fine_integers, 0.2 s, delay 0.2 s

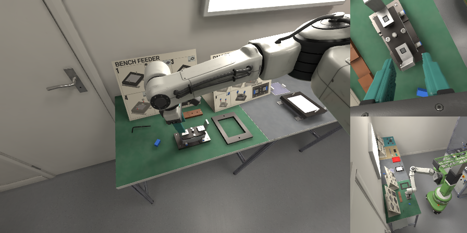R 790 31 143, -13 -29 -95, -92 40 0, 42. Base. Head -22 50. Camera 514 167 568, 59 -23 -77, -37 -93 0
78972,3087,14338,15604,-23923,2556,4190,0,0,0,-3773,8812

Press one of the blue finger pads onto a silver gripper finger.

79642,7848,14507,20594,-18859,4842,4190,1,1,0,-3791,8792
